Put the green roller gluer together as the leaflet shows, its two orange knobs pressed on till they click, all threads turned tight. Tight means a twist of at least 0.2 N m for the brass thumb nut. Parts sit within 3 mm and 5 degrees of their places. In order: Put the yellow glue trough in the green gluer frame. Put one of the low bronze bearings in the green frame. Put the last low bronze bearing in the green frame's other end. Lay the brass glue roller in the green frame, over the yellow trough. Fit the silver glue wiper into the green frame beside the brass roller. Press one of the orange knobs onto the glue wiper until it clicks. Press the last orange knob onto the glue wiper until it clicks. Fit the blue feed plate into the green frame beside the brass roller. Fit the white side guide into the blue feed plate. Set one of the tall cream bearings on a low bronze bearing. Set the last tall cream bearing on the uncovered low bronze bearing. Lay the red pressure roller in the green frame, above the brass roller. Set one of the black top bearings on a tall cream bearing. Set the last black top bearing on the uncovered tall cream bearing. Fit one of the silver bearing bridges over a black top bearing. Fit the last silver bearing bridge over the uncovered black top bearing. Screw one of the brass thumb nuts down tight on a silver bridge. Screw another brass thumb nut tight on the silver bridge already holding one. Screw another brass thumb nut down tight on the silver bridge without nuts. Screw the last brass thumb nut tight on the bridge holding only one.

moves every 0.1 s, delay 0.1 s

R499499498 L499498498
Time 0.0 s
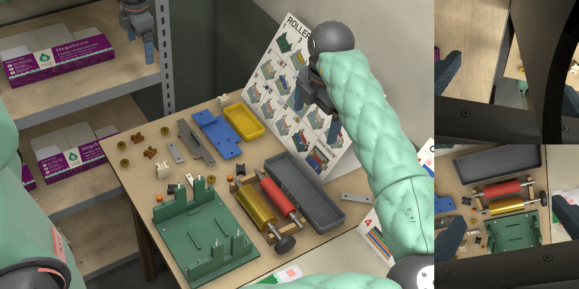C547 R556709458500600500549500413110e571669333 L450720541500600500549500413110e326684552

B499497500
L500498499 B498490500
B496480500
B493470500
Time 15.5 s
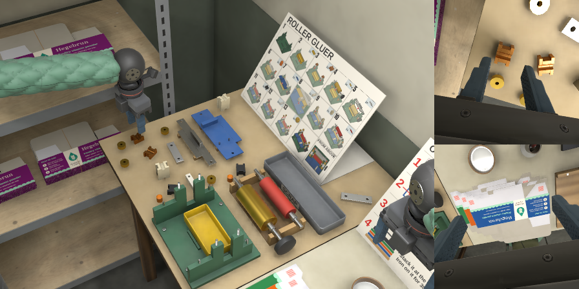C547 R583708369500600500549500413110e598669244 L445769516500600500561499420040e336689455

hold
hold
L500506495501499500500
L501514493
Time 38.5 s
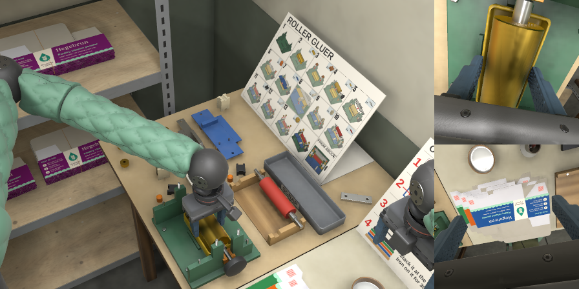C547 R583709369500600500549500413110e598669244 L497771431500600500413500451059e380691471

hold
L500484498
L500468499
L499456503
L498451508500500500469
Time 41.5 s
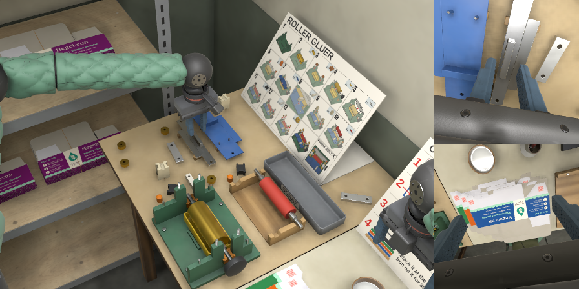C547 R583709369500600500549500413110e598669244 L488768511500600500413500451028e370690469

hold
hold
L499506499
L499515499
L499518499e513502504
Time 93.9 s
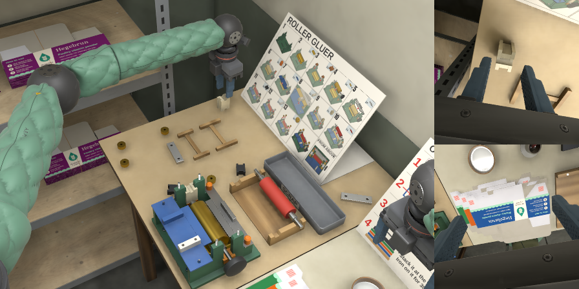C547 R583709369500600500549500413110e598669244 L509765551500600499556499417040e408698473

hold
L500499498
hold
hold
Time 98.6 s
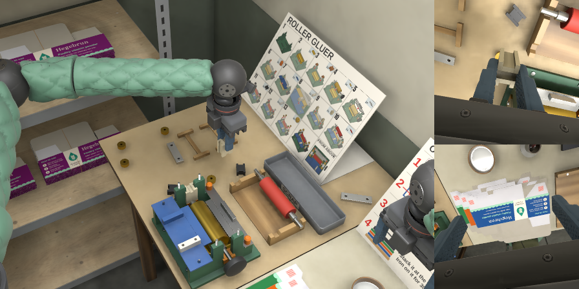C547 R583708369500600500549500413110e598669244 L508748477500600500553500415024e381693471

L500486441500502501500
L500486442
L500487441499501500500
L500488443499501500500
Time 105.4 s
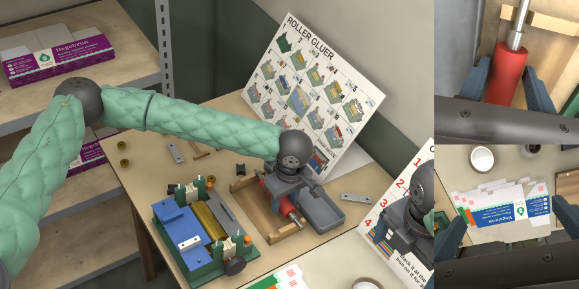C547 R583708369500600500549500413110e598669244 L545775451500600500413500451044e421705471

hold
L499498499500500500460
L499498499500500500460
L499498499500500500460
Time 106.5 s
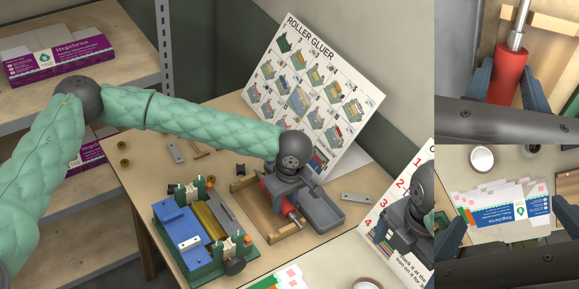C547 R583709369500600500549500413110e598669244 L545775451500600500413500451035e421704472

L485463491
L472460483
L463460478
L459463476
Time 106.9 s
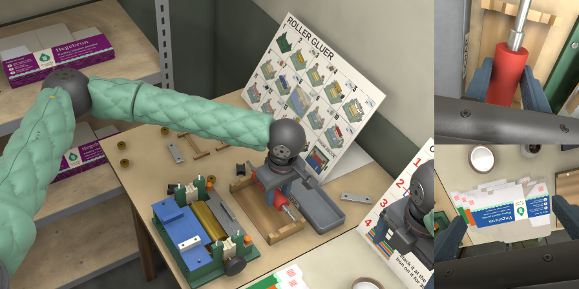C547 R583708369500600500549500413110e598669244 L538761446501600500413501451035e415700473

L456467475e470487502
L455470474
L454474473
L454480472
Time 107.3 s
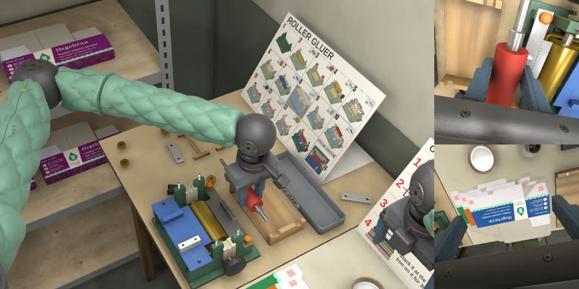C547 R583709369500600500549500413110e598670244 L519749436501600500413501451035e400695473

L454493473
L458508476
L474518485
L489521492e499503499
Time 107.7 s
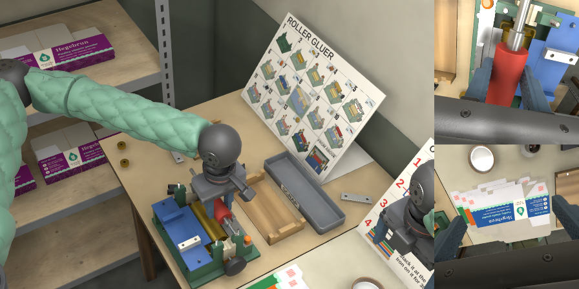C547 R583708369500600500549500413110e598670244 L501749426501600500413501451035e385693472

L498514497e506501500
Le506502500
hold
hold
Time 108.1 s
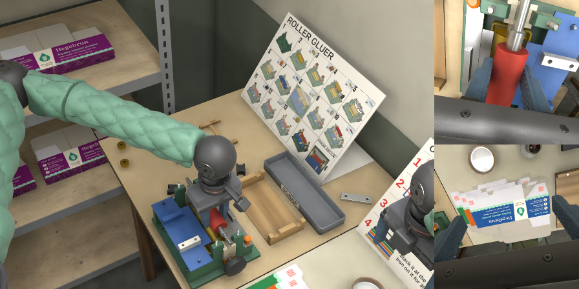C547 R583709369500600500549500413110e598669244 L501755425500600500413500451035e383694472

hold
hold
L500498499
L500500499
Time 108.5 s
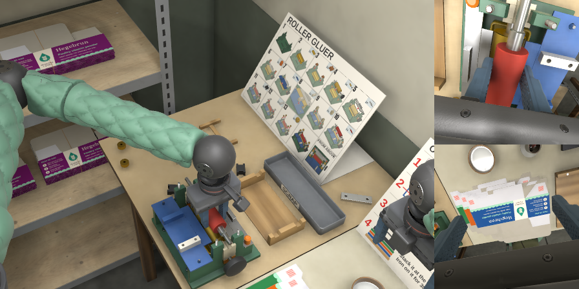C547 R583708369500600500549500413110e598669244 L500754425500600500413500451035e383694472

L500502499
L500503499
L500504499
L499505499
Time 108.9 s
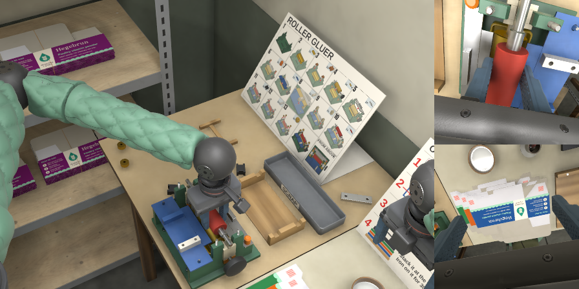C547 R583709369500600500549500413110e598669244 L500756425500600500413500451035e383695472

L499506499
L499506498
L500503498
hold
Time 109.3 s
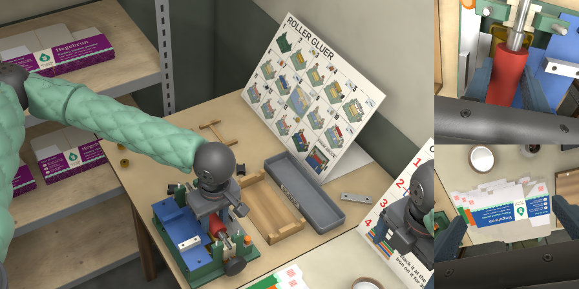C547 R583708369500600500549500413110e598669244 L500760425500600500413500451035e383696472

hold
L499500499500500500510
hold
hold
L500498499
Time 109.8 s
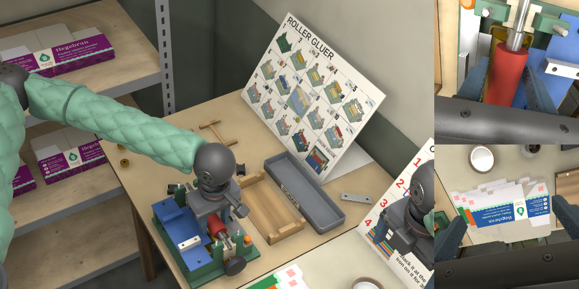C547 R583709369500600500549500413110e598669244 L500760425500600500413500451045e383696472

hold
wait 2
L499485499
L498471501500498500495
L492465510500489500500
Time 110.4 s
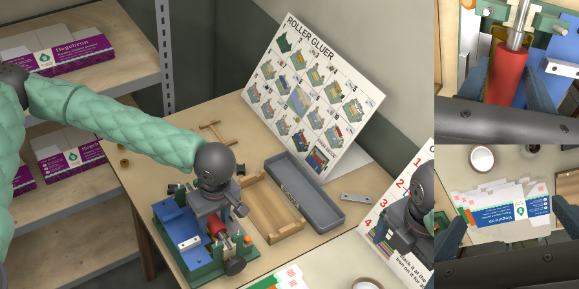C547 R583709369500600500549500413110e598669244 L500758425500600500413500451045e383695472

L485466522500479500500
L477474534500474500500
L474482540500474500500
L472489543501475501500
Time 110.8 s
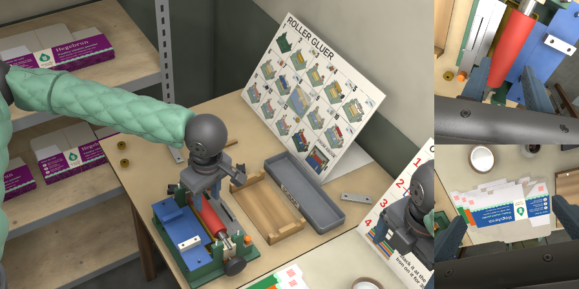C547 R583708369500600500549500413110e598669244 L495745434501600500428500431040e373691470

L472494544501474501500
L472501543500474500500
L473507542500475500500
L474518539501475500500
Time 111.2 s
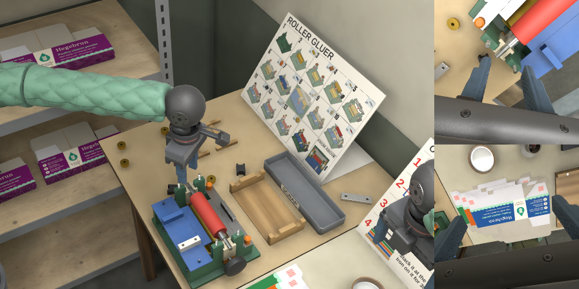C547 R583708369500600500549500413110e598669244 L483743453500600500458500409040e357689465

L478529532501477500500
L485540521500482500500
L493545510500489500500
L498543502501494500500
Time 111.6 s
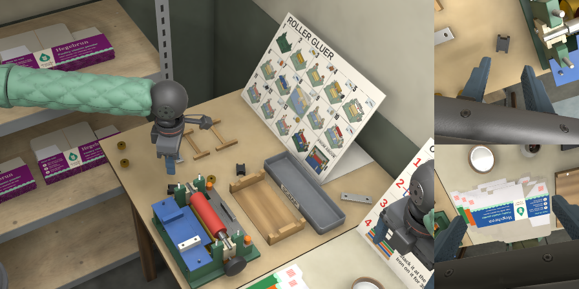C547 R583708369500600500549500413110e598669244 L474755467500600500489500401040e348688461

L499534499501498500500
L499518498
L499505499
hold
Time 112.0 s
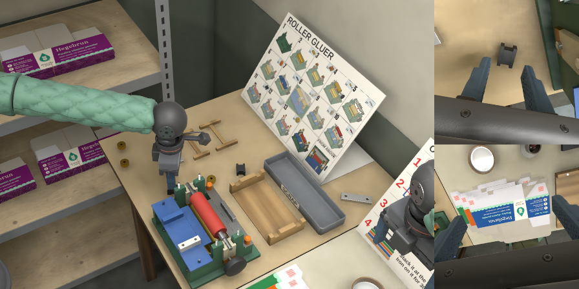C547 R583709369500600500549500413110e598669244 L474770468500600500494500400040e349690462

hold
L500506498
L501514499500499500500
L500517499
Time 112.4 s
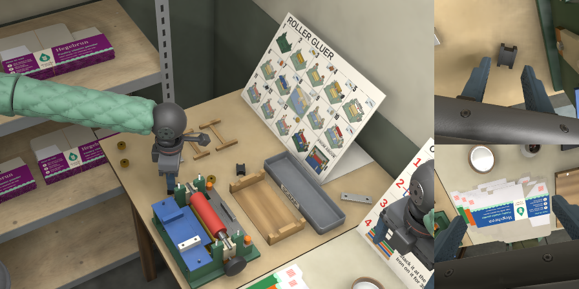C547 R583708369500600500549500413110e598669244 L474771467500600500494500400040e350690462

L500515499
L499510498
L499504498
L499500499
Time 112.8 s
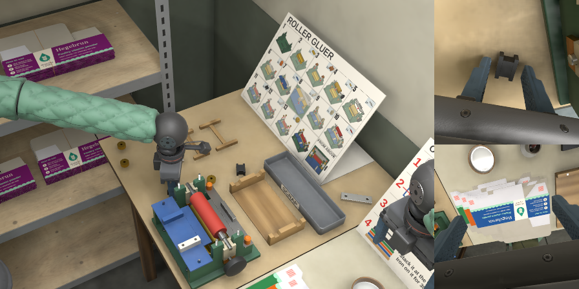C547 R583709369500600500549500413110e598669244 L474778467500600500495500400040e351691463

hold
L500498499500500500460
hold
hold
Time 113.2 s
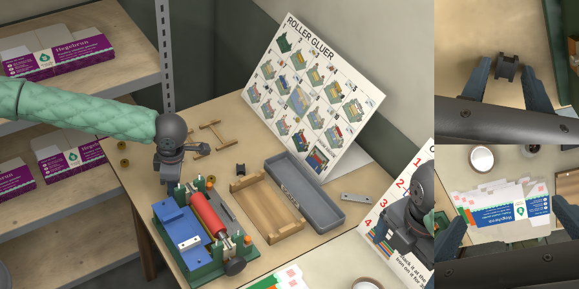C547 R583708369500600500549500413110e598669244 L474779467500600500495500400031e351691463

hold
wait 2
L500489499
L500477499
L501465496500496500500
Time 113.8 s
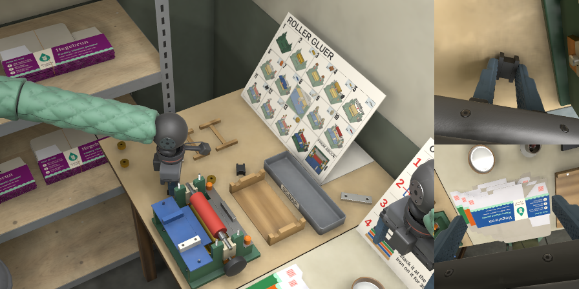C547 R583709369500600500549500413110e598669244 L474777467500600500495500400024e351691463

L504456492500491500500
L508452488500487500500
L512451484500485500500
L515453479500483500500
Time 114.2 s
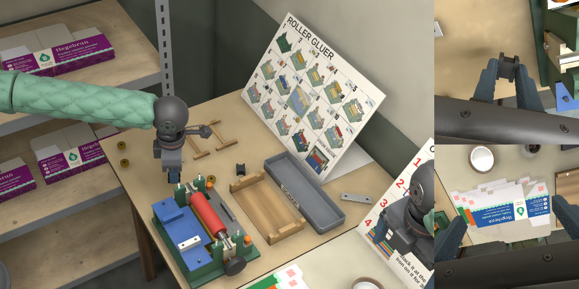C547 R583708369500600500549500413110e598669244 L476761465500600500506500400024e350689462

Re499503506 L517457476500480500500e523499509
L518473474500477501500
L520485473500474500500
L514502480500481500500
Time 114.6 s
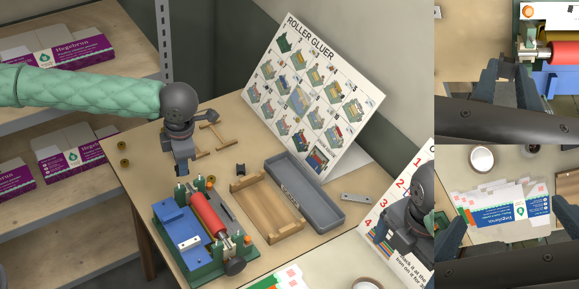C547 R583709369500600500549500413110e598670244 L482746457500600500532500405024e356689465

L504516492499492500500
L499511498
L498504499500499500500
hold
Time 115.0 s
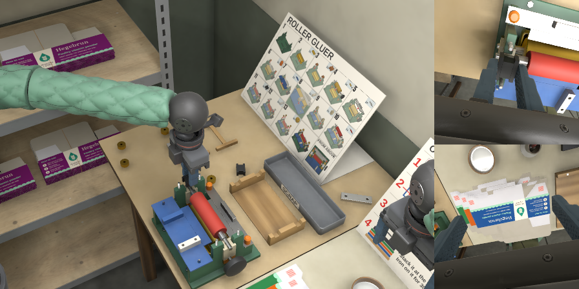C547 R583709369500600500549500413110e598669244 L486749452500600500549500413024e360690466

hold
L500499499
L500500499
L500502499
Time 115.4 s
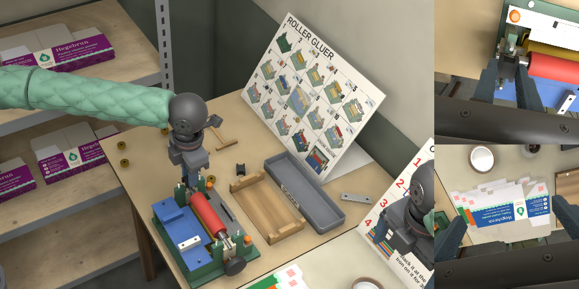C547 R583708369500600500549500413110e598669244 L486750452500600500549500413024e360690466

L499504499
L499506499
L499508499
L499511499500500500500
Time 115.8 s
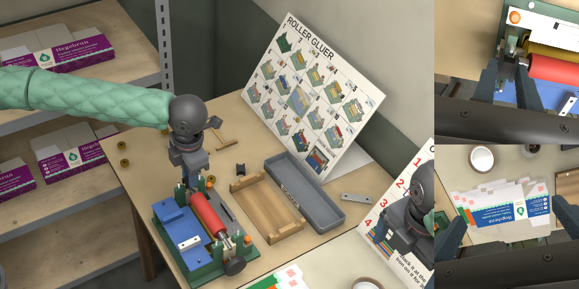C547 R583708369500600500549500413110e598669244 L486751452500600500549500413024e360690466

L500507499
L500503498
hold
hold
